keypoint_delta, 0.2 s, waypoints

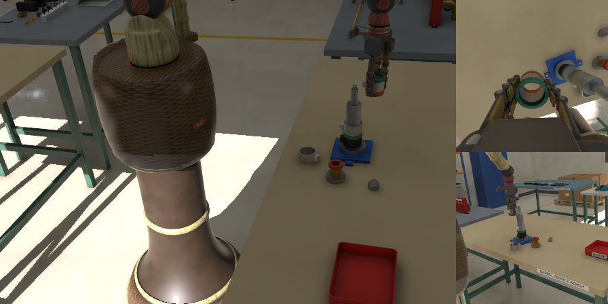R 391 806 1535, -1 100 0, -60 -1 -80, 57. Base. Camera 978, -5 55 83, 100 9 0

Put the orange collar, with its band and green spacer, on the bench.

R509600510495499491509501509 B500500500
